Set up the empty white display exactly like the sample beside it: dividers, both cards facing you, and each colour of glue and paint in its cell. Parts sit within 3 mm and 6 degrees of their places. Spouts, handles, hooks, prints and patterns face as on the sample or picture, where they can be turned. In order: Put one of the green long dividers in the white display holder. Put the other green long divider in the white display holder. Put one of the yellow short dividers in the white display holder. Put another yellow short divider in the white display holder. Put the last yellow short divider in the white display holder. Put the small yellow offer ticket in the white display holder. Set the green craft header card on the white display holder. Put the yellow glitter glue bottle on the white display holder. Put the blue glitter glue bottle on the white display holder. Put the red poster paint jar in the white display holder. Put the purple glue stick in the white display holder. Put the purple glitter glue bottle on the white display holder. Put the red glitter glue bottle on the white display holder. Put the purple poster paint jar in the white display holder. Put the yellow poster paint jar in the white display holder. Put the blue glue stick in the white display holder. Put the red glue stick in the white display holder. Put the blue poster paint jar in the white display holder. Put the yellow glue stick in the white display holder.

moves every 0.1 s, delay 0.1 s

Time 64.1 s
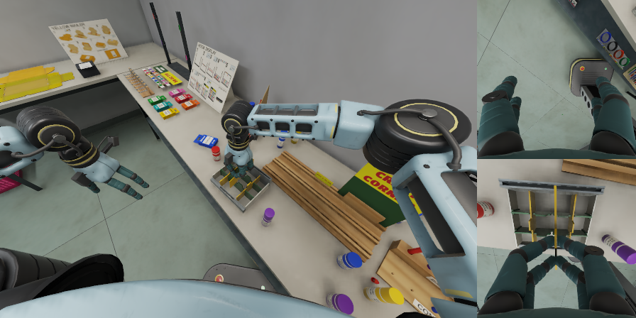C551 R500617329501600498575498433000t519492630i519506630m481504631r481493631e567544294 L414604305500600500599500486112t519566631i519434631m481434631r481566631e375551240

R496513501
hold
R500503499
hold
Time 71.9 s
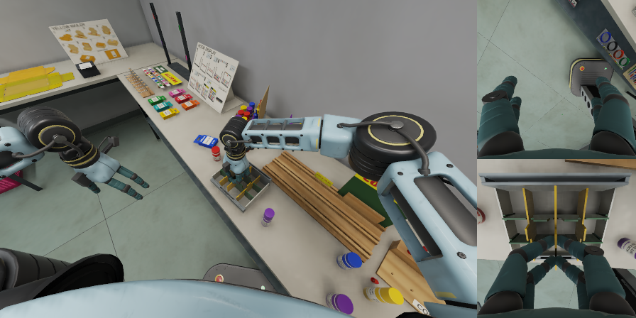C551 R498628330501600500572499430000t519492630i519506630m481504631r481493631e563550295 L414605305500600500599500486112t519566631i519434631m481434631r481566631e375551240

R501483499
R501485499
R501488499
hold
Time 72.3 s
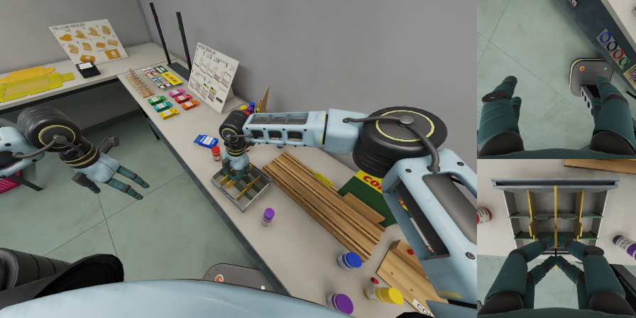C551 R498623330501600500572500430000t519492630i519506630m481504631r481493631e563548295 L414605305500600500599500486112t519566631i519434631m481434631r481566631e375551240

R501495499
hold
hold
hold
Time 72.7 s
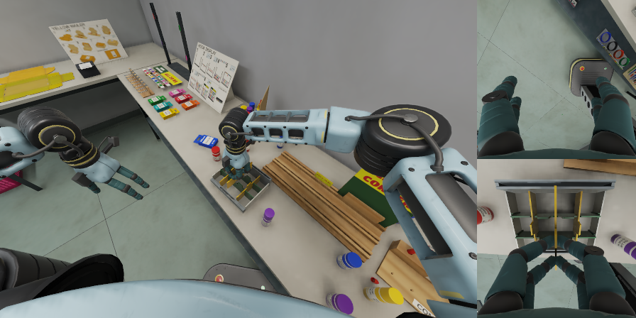C551 R498622330501600500572499430000t519492630i519506630m481504631r481493631e564547295 L414605305500600500599500486112t519566631i519434631m481434631r481566631e375551240

hold
R500500498500500499500
R500501498
R500503498
R500505498
R500507499
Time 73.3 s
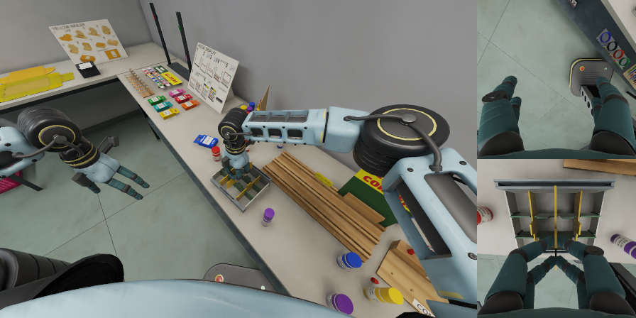C551 R498622330502600500572499430000t519492630i519506630m481504631r481493631e563547295 L414605305500600500599500486112t519566631i519434631m481434631r481566631e375551240

R500507499
R501508499
R501508499501500500500
R501508499
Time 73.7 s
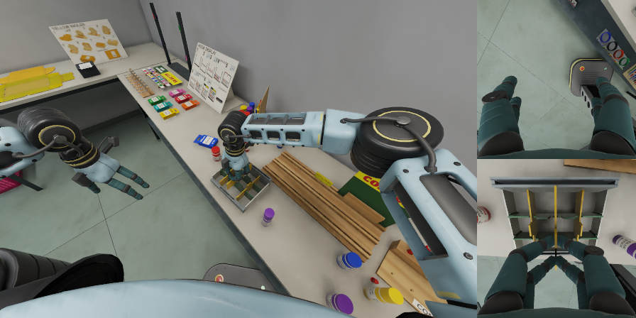C551 R498624330502600500572499430000t519492630i519506630m481504631r481493631e562548295 L414605305500600500599500486112t519566631i519434631m481434631r481566631e375551240

R501507499
R501507498
R501507499
R501507499
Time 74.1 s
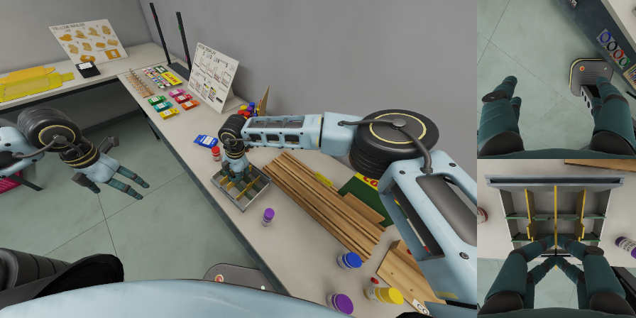C551 R498627330502600500572499430000t519492630i519506630m481504631r481493631e562549295 L414605305500600500599500486112t519566631i519434631m481434631r481566631e375551240

R501507499
R501508499
R501508499
R501508499
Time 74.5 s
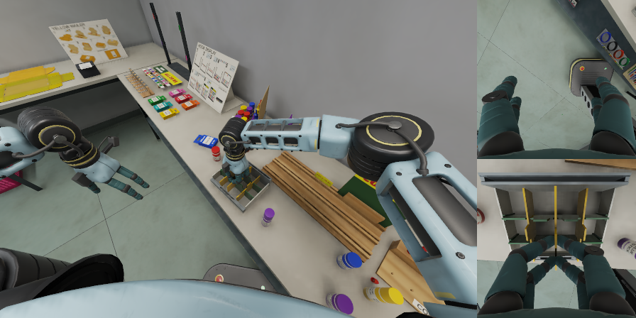C551 R498629330502600501572499430000t519492630i519506630m481504631r481493631e562551295 L414605305500600500599500486112t519566631i519434631m481434631r481566631e375551240

R500499498
hold
hold
hold
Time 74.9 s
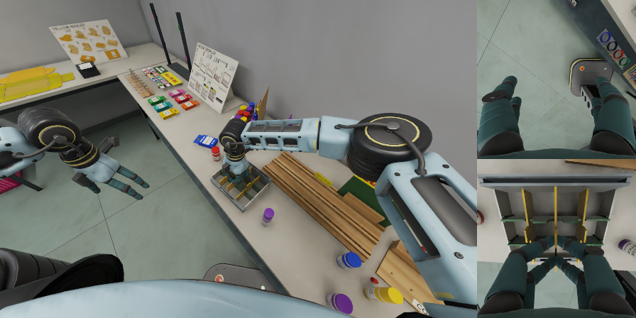C551 R498629330502600501572499430000t519492630i519506630m481503630r481494631e562551295 L414605305500600500599500486112t519566631i519434631m481434631r481566631e374551240

hold
hold
hold
R501500499
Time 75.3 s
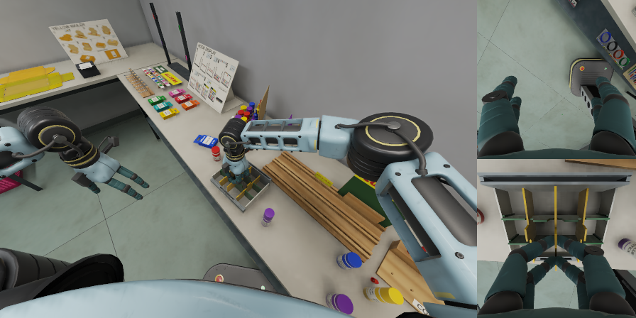C551 R498629330502600501572499430000t519492630i519506630m481504631r481493631e562551295 L414605305500600500599500486112t519566631i519434631m481434631r481566631e375551240

R502501499499500501500
R502503499
R502505499
R501507499
R501499499500500500500
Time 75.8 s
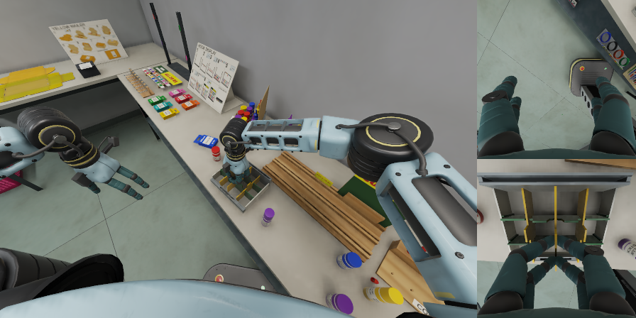C551 R499629330501600500572499430000t519492630i519506630m481504631r481493631e562551295 L414605305500600500599500486112t519566631i519434631m481434631r481566631e375551240

hold
R500498498
hold
hold
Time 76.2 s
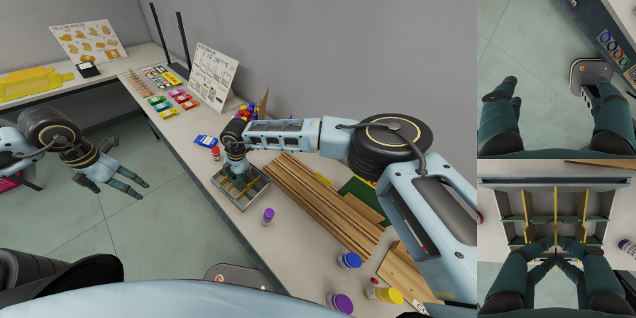C551 R499629330501600500572499430000t519492630i519506630m481504631r481493631e562551295 L414605305500600500599500486112t519566631i519434631m481434631r481566631e375551240

hold
R501498499
R501496499
hold
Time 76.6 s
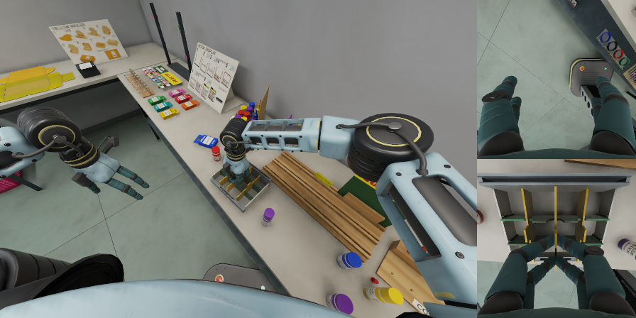C551 R499629330501600500572499430000t519492630i519506630m481504631r481493631e562551295 L414605305500600500599500486112t519566631i519434631m481434631r481566631e375551240

hold
R501498499
hold
hold
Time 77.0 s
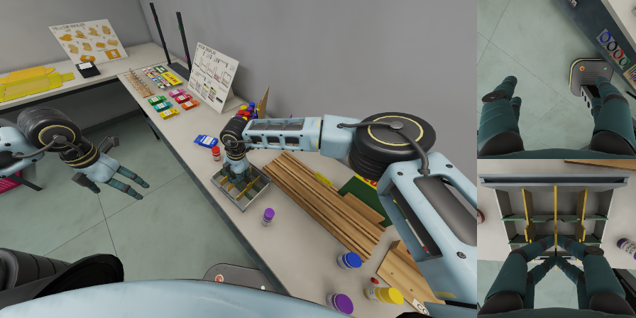C551 R499628330501600500572499430000t519492630i519506630m481504631r481493631e563550295 L414605305500600500599500486112t519566631i519434631m481434631r481566631e375551240

hold
R501499500500500499500
R500500500
R500502500500500498500
R500504499500500498500
R500506499
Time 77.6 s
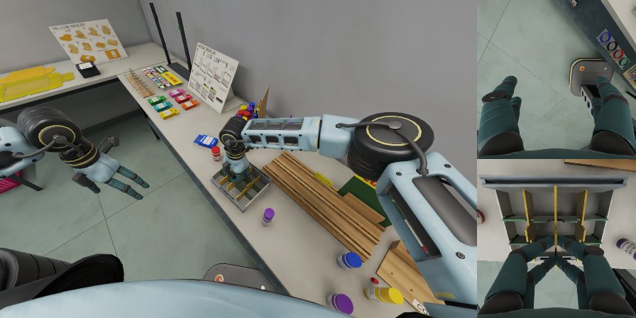C551 R499629330502600500572498430000t519492630i519506630m481504631r481493631e562551295 L414605305500600500599500486112t519566631i519434631m481434631r481566631e375551240

R500506498
R501507499
R501507499
R501507499
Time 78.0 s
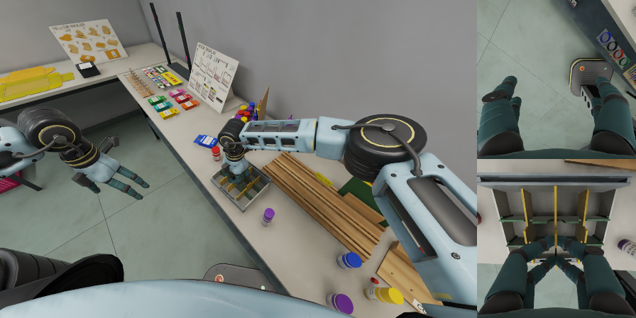C551 R498630330504600500572497430000t519492630i519506630m481504631r481493631e561552295 L414605305500600500599500486112t519566631i519434631m481434631r481566631e375551240

R500506498
R500506498
R501506499
R501506499
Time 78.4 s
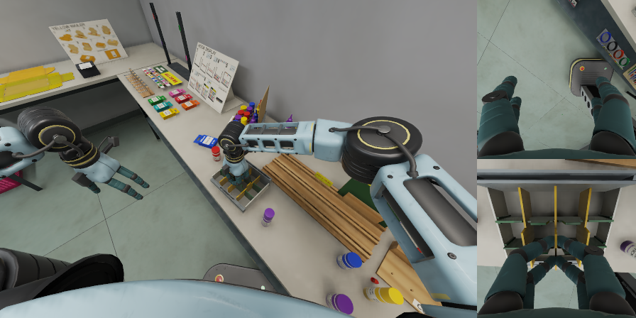C551 R498633330504600500572497430000t519492630i519506630m481504631r481493631e560553295 L414605305500600500599500486112t519566631i519434631m481434631r481566631e375551240

R501505499
hold
hold
hold
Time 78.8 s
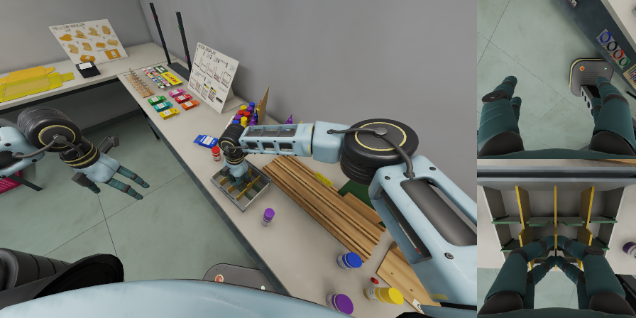C551 R498634330504600500572497430000t519492630i519506630m481504631r481493631e560554295 L414605305500600500599500486112t519566631i519434631m481434631r481566631e375551240

Rt500506497i500491496m500490495r500510495
Rt500499500i500501500m500499500r500499500
R501499499t500498500i500502500m500502500r500498500
R501497499t500496500i500504500m500504500r500496500
R501492499t500489501i500511500m500514500r500490500
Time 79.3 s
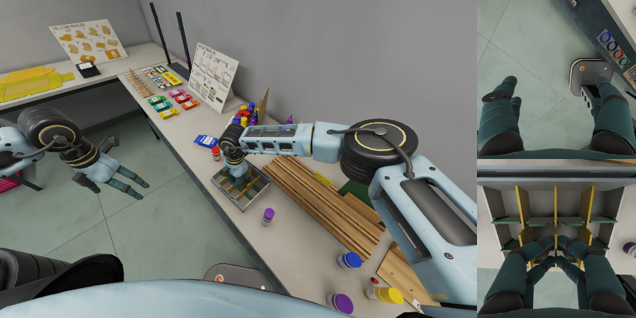C551 R498634330504600500572497430002t519490630i519508631m481505631r481491631e560554295 L414605305500600500599500486112t519566631i519434631m481434631r481566631e375551240

R503485499t500486501i500514500m500516500r500488500
R513479500500495500500t500491501
R526475500499490500500i500506500
R539480501499483500500
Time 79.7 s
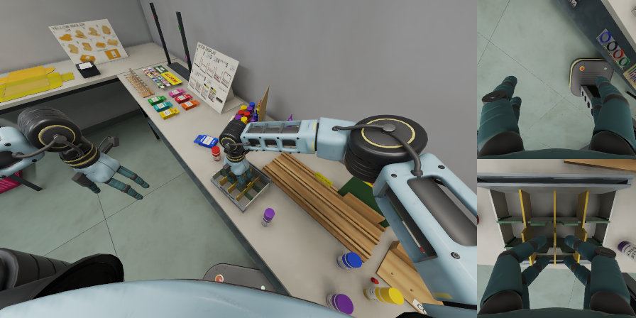C551 R500630330504600500573497432027t519478631i519521631m481520631r481480631e561552295 L414605305500600500599500486112t519566631i519434631m481434631r481566631e375551240

R548486502499479501500
R553494502499476501500
R554497502499475501500
R554500501499474500500
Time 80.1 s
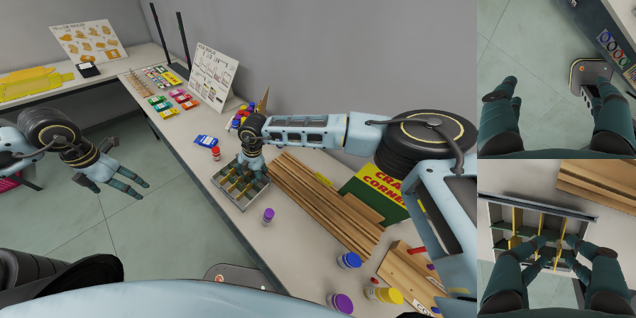C551 R514626331503600500586498449028t519478631i519522631m481522631r481478631e573548294 L414605305500600500599500486112t519566631i519434631m481434631r481566631e375551240

R554501501499474500500
R554501501499474500500
R555501502499474500500
R555501502500474500500
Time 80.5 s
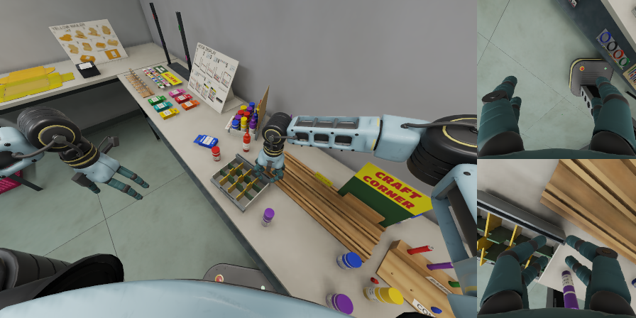C551 R530626332502600500597498474028t519478631i519522631m481522631r481478631e586548290 L414605305500600500599500486112t519566631i519434631m481434631r481566631e375551240

R555501502500474500500
R554501502500474500500
R554501502500474500500e529497480
R554501502499474500500
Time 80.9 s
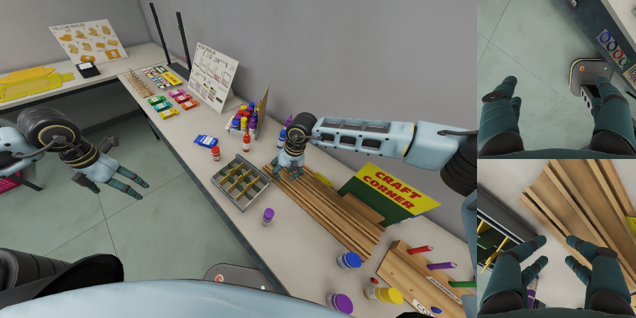C551 R546627333502600500600498501028t519478631i519522631m481522631r481478631e597548284 L414605305500600500599500486112t519566631i519434631m481434631r481566631e374551240

R554501502499474500500
R554501502500474500500
R554501501500473500500
R554501501500473500500
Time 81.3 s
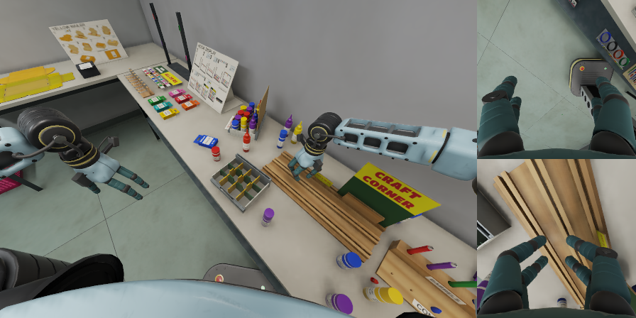C551 R562627334502600500596498528028t519478631i519522631m481522631r481478631e605547278 L414605305500600500599500486112t519566631i519434631m481434631r481566631e374551240

R554501501500474500500
R554503502500475500500
R551506502500476500500
R542509501500481500500
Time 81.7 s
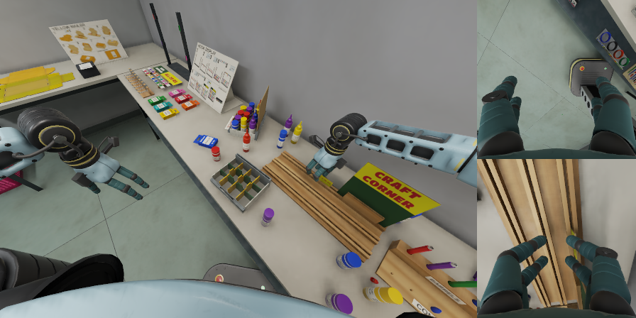C551 R578628335501600501585499553028t519478631i519522631m481522631r481478631e612549271 L414605305500600500599500486112t519566631i519434631m481434631r481566631e374551240

R531510501500487500500
R519510500
R510509500
hold
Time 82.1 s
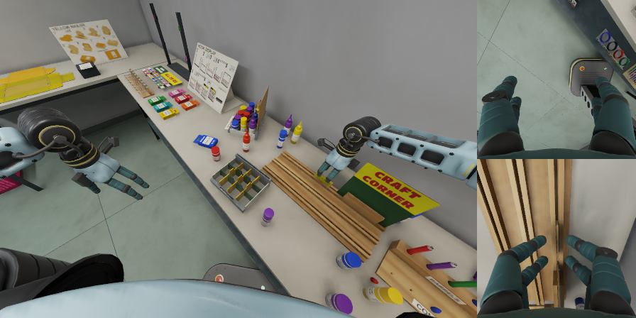C551 R587631335501600501577499564028t519478631i519522631m481522631r481478631e614550268 L414605306500600500599500486112t519566631i519434631m481434631r481566631e374551240

hold
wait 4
R499500499
hold
hold
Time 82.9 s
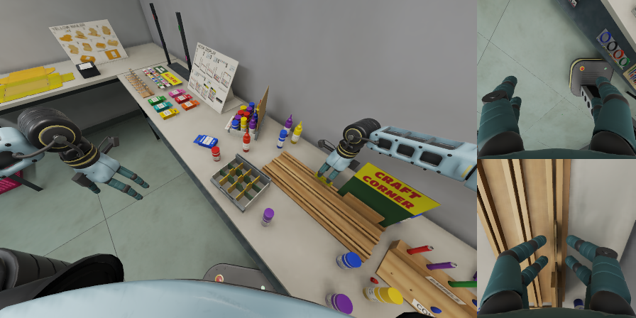C551 R588632336501600501577499564028t519478631i519522631m481522631r481478631e614551268 L414605305500600500599500486112t519566631i519434631m481434631r481566631e374551240

hold
R499506498t500506500i500496500m500495500r500506500
R499513498500500501500
R499517498t500506500i500496500m500495500r500506500
R500516499t500506500i500496500m500495500r500506500
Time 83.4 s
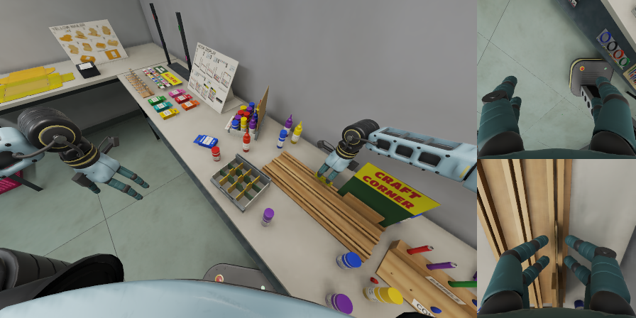C551 R587634335501600501577499564021t519482631i519519631m481519631r481482631e614552269 L414605306500600500599500486112t519566631i519434631m481434631r481566631e374551240

R500511499t500506500i500496500m500495500r500506500
R500506499500500500500t500506500i500496500m500495500r500506500
Rt500506500i500496501m500495500r500506500
Rt500506500i500496501m500495500r500506500
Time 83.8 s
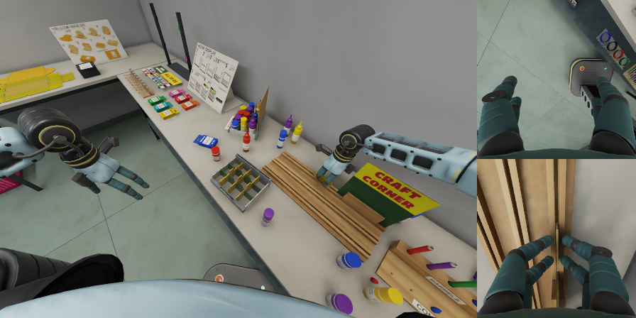C551 R587638335500600500577500564010t519489631i519515631m481513631r481489631e613554269 L414605305500600500599500486112t519566631i519434631m481434631r481566631e374551240

Rt500505500i500495500m500495500r500506500
Ri500494500m500495500
Rt500501499i500496499m500499499r500501499
Rt500506497i500492496m500492496r500509495
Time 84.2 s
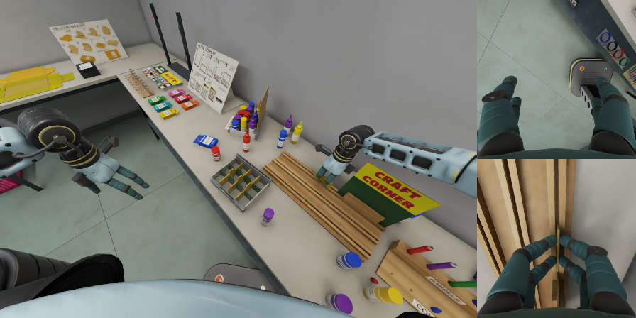C551 R587638335500600500577500564001t519494632i519511632m481510632r481493632e613554269 L414605305500600500599500486112t519566631i519434631m481434631r481566631e374551240

Rt500511495i500486493m500485493r500516492
Rt500514493i500481490m500480490r500521489
R500498499r500520489
R500496499
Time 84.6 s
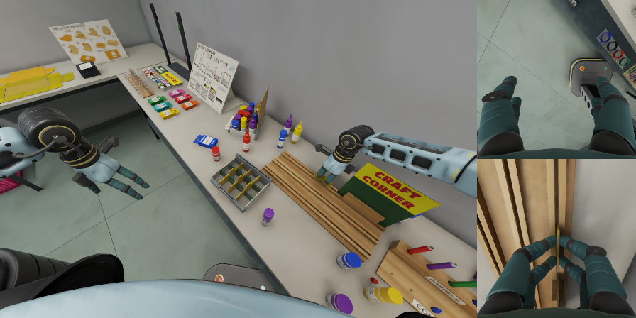C551 R587638335500600500577500564000t519496631i519510631m481509631r481495631e613554269 L414605305500600500599500486112t519566631i519434631m481434631r481566631e374551240

R500493499t500512494m500480490
R501490499
R501487499
R501485499
